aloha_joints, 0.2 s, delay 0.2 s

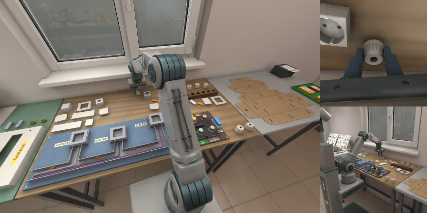R joints 1 35 10 82 -9 46 6, 699 64 33, 29 3 -96, -9 100 0, 33. Torso joints 355. Base. Camera 1 125 550, 68 -22 -70, -31 -95 0
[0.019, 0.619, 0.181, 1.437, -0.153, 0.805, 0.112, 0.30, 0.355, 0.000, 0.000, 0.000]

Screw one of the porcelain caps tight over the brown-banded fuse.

[0.022, 0.595, 0.185, 1.413, -0.146, 0.853, 0.105, 0.00, 0.355, 0.000, 0.000, 0.000]
